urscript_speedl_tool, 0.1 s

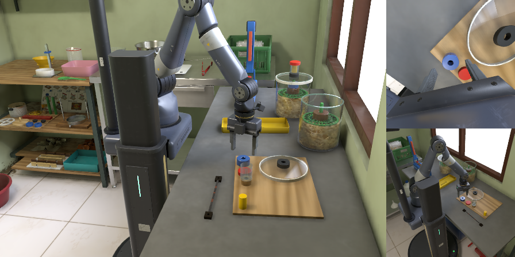R 154 610 1148, -1 100 1, 84 1 -54, 72. Base. Camera 681, -2 41 91, 100 5 0

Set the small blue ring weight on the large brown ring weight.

speedl(in_tool([0.010, 0.001, 0.080, 0.00, 0.00, 0.00]), a=5)
rq_move(114)
set_base([0.000, 0.000, 0.00])
